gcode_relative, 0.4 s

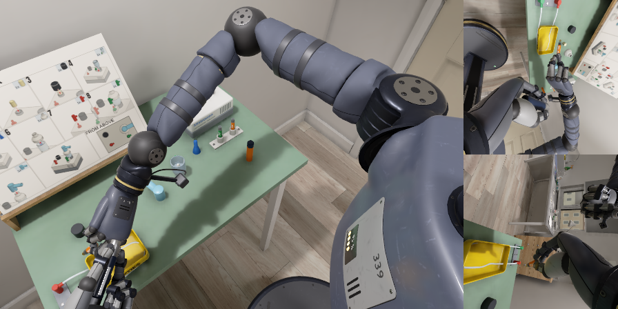R 578 -21 163, 65 25 -72, -32 95 4, 2, tips 16 38 124, 24 54 126, 7 56 126, -10 43 56, -22 42 51. L 479 41 304, -2 -99 12, 3 12 99, 12, tips 15 -32 124, 23 -59 125, 7 -58 125, -10 -43 56, -22 -42 51. Base. Camera 269 171 786, 11 -60 -80, -98 -19 1

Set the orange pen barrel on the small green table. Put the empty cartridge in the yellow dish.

T1 G91 G1 X0.0 Y0.0 Z0.0 A0.0 B0.0 C0.0 S0.0
T2 G91 G1 X0.0 Y0.0 Z0.0 A0.0 B0.0 C0.0 S0.1
M100 (base) 0.0 0.0 0.3
